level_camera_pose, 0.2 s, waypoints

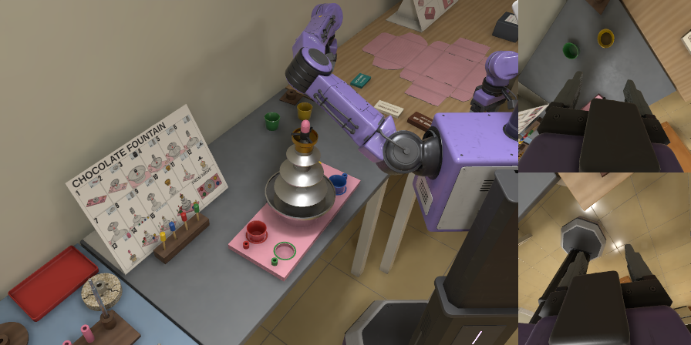R 687 945 1169, 0 100 0, 87 0 49, 72. L 184 870 1343, -7 99 14, 100 7 -3, 78. Base. Camera 1116, 0 71 71, 100 0 0
R672736542500600500587500549072 L546718586493599514600507497078 B500500500

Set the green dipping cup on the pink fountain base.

L539727589489598518598508518078
